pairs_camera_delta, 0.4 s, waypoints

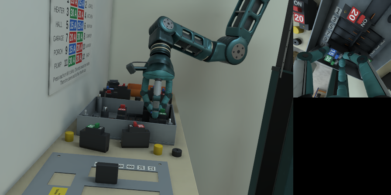R 26 34 868, -9 97 22, 3 -21 98, 28, tips 0 -46 153, 9 5 153, -9 5 153. Base. Camera 300, 10 -97 -23

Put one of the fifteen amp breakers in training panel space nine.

position x=+0 y=-3 z=-1 rotation rx=-0.1 ry=+0.0 rz=+0.1 grip=+12 thumb thumb_x=+0 thumb_y=-29 thumb_z=-3 index index_x=-5 index_y=-3 index_z=-1 middle middle_x=+3 middle_y=-2 middle_z=-3
